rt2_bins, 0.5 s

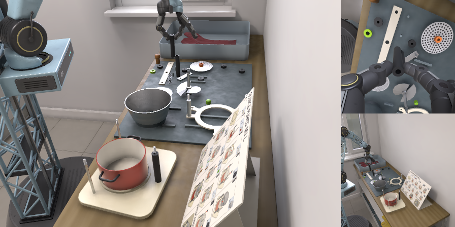R 635 221 204, 1 0 -100, 100 -3 1, 13, tips 0 -20 175, 30 104 172, 0 17 177, -30 104 172. Base. Camera 494 -1171 711, 6 83 -56, 99 -12 -7

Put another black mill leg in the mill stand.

0 95 56 160 127 127 92 255 128 128 128 128 123 131 128 128 128 128 128 128 128 128 128
